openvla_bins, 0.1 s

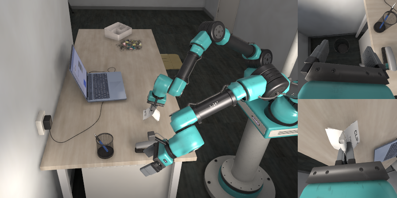R 23 50 1457, -26 69 68, -96 -24 -13, 2. L -7 237 977, -80 49 35, 10 -47 88, 94. Camera 965, 4 -82 -57

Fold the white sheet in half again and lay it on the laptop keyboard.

127 125 133 133 136 147 14 128 128 128 128 128 128 255
